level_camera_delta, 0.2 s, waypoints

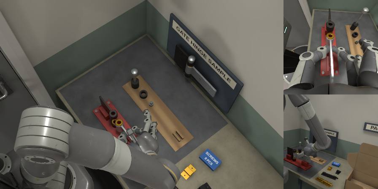R -60 1130 394, -39 63 67, 84 -5 54, 0, tips 0 -13 175, 30 95 176, 0 10 178, -30 102 174. Camera 1227, -1 90 44, 100 1 0

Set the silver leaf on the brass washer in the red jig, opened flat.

R500504500502500501500t500516492i500500500m500473486r500507496
